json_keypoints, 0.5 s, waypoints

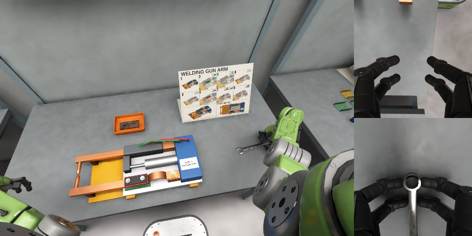R 451 -563 -14, 0 0 -100, -99 -12 0, 22, tips 18 -20 131, 18 18 131, -18 14 131, -18 -16 131. L 304 531 166, 0 0 -100, -100 -1 0, 45, tips 19 31 146, 18 -31 146, -18 -31 147, -18 31 146. Base. Head -9 54. Camera 105 -11 826, 57 -9 -81, -15 -99 0
{"right": {"points": [450.6, -563.3, 105.7, 471.6, -560.5, -14.3, 429.6, -565.5, -14.3], "thumb": [18.4, -20.1, 130.7], "index": [18.4, 18.3, 130.8], "middle": [-18.4, 13.6, 130.9], "ring": [-18.4, -15.9, 130.8]}, "left": {"points": [303.5, 531.5, 285.5, 270.8, 530.8, 165.5, 336.2, 531.6, 165.5], "thumb": [18.6, 30.7, 146.1], "index": [18.4, -30.7, 146.4], "middle": [-18.4, -30.7, 146.6], "ring": [-18.4, 30.6, 146.4]}, "base": [0.0, 0.0, 0.000], "head": [-0.151, 0.949]}

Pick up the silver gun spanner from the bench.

{"right": {"points": [450.6, -563.5, 110.4, 462.1, -561.7, -9.6, 439.2, -564.4, -9.6], "thumb": [18.4, -1.1, 119.2], "index": [18.4, -8.9, 112.5], "middle": [-18.4, -10.8, 113.3], "ring": [-18.4, 10.7, 113.8]}, "left": {"points": [303.5, 531.6, 285.6, 270.7, 530.8, 165.6, 336.3, 531.6, 165.6], "index": [18.4, -31.6, 146.3], "middle": [-18.4, -31.5, 146.5], "ring": [-18.4, 30.6, 146.3]}, "base": [-0.1, 0.0, 0.000]}
